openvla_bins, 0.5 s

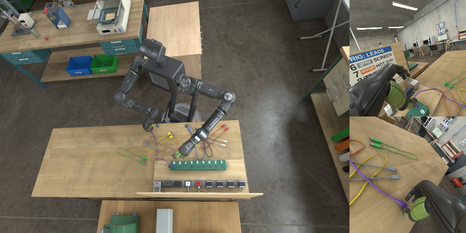R -215 115 1635, 16 43 89, -89 46 -6, 10, tips 15 29 125, 15 65 125, 6 43 75, -10 40 66, -22 39 60. L 15 251 1297, -49 50 72, 52 -50 69, 62, tips 15 -10 125, 23 -86 125, 6 -87 125, -10 -40 66, -22 -39 59. Base. Camera 1492, -15 -43 -89

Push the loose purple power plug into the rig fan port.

129 131 134 127 128 128 26 128 128 128 128 128 128 128 128 128 128 128 128 128 128 128 128 128 128 128 128 128 88 128 124 127 128 134 128 128 134 128 128 128 128 128 128 128 128 128 128
